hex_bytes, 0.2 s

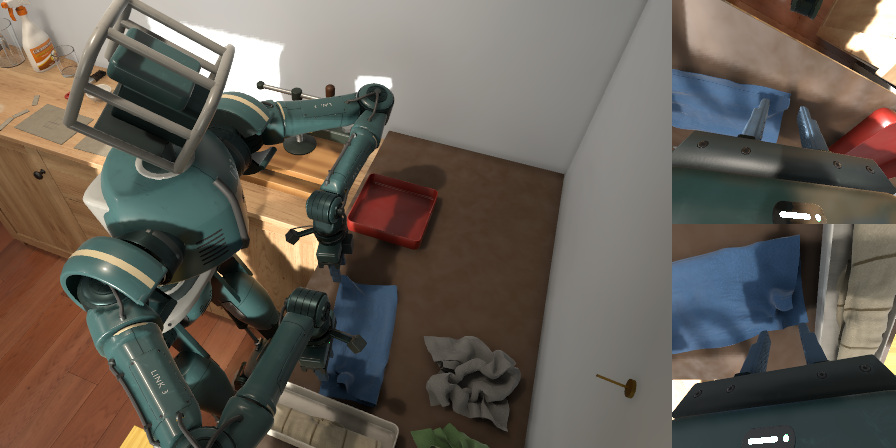R -15 953 465, 13 99 -2, -19 1 -98, 41. L 13 955 705, 15 99 -2, 19 -1 98, 40. Base. Camera 1017, 0 75 66, 100 -1 0

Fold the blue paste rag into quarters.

92E7EF7FF7F57AB803C6F800800800800800800A2F800800800
